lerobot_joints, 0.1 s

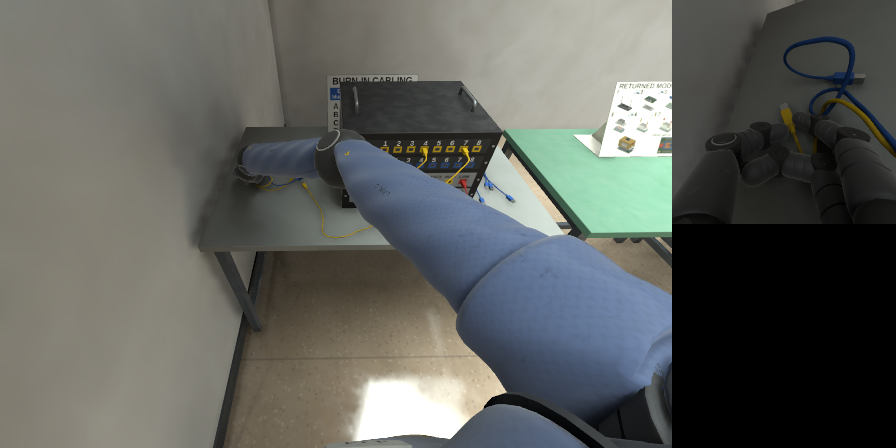R joints 80 -5 -123 35 -25 -15 -112, 1201 105 814, 76 9 -64, -17 -93 -33, 0, tips 0 -5 170, 15 20 178, -15 -25 119. Torso joints 755. Base. Head -14 46. Camera 136 -21 1571, 67 -16 -73, -24 -97 0
{"j1.pos": 79.5, "j2.pos": -5.0, "j3.pos": -123.3, "j4.pos": 34.8, "j5.pos": -24.6, "j6.pos": -15.4, "j7.pos": -112.0, "grip.pos": 0, "thumb_x.pos": 0.0, "thumb_y.pos": -5.5, "thumb_z.pos": 169.6, "index_x.pos": 15.2, "index_y.pos": 19.6, "index_z.pos": 178.2, "middle_x.pos": -15.2, "middle_y.pos": -25.1, "middle_z.pos": 118.7, "t1.pos": 755.2, "forward.pos": 0.0, "left.pos": 0.0, "turn_left.pos": 0.0, "pan.pos": -13.7, "tilt.pos": 46.2}

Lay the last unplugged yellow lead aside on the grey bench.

{"j1.pos": 79.4, "j2.pos": -5.1, "j3.pos": -123.3, "j4.pos": 34.5, "j5.pos": -24.6, "j6.pos": -15.3, "j7.pos": -112.0, "grip.pos": 0, "thumb_x.pos": 0.0, "thumb_y.pos": 12.8, "thumb_z.pos": 157.9, "index_x.pos": 15.2, "index_y.pos": -3.1, "index_z.pos": 168.7, "middle_x.pos": -15.2, "middle_y.pos": -25.2, "middle_z.pos": 118.7, "t1.pos": 755.0, "forward.pos": 0.0, "left.pos": 0.0, "turn_left.pos": 0.0, "pan.pos": -13.6, "tilt.pos": 46.2}
